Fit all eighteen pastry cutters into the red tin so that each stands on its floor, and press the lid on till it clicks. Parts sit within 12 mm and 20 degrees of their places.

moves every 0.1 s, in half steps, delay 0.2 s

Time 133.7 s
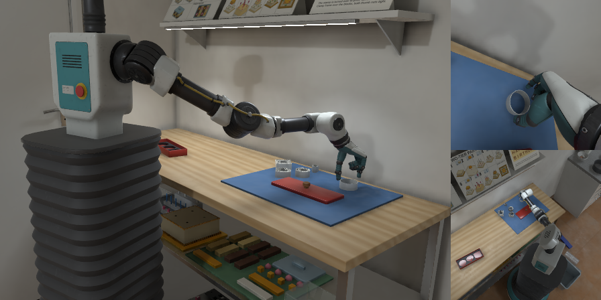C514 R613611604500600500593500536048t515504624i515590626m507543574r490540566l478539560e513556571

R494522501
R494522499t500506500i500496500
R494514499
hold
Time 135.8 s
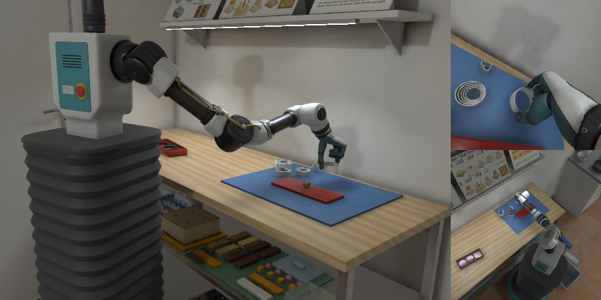C514 R592605624500600500584500555038t515511625i515584626m507544566r490541560l478540554e505568566

R434516564502480500500
R464514532
R486504510
hold
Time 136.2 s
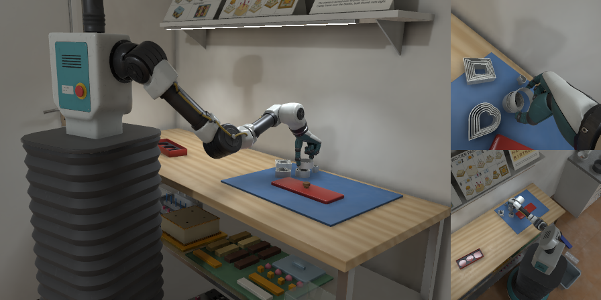C514 R578608638500600500575500566038t515511625i515584626m507544566r490541559l479540554e498574571

hold
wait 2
R498494502
hold
hold
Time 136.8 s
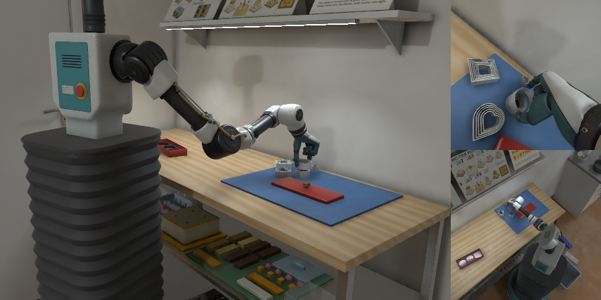C514 R578608638500600501575500566038t515511625i515584626m507544566r490541559l479540554e498574571

hold
R496502501
R494506501
R494512501498500500500
R496516499
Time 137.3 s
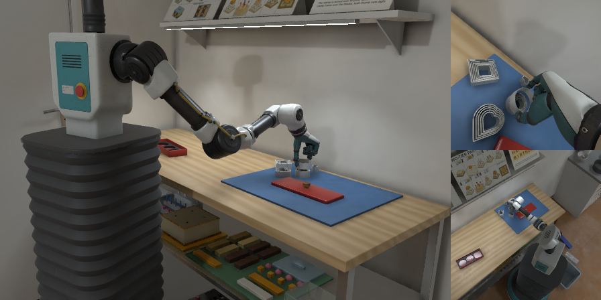C514 R578609638500600501575500566038t515511625i515584626m507544566r490541559l479540554e498574572

R496520499
R498522498
R498522500
R496518499
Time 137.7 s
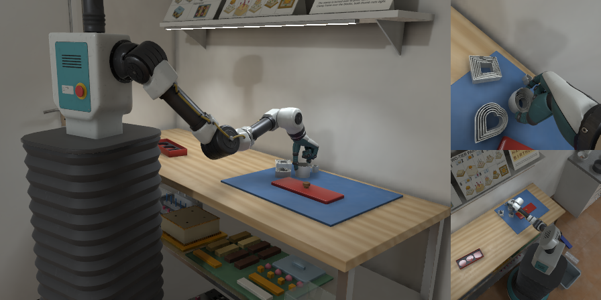C514 R577613638500600500575500566038t515511625i515584626m507544566r490541559l479540554e497575572

R496508499
hold
hold
hold
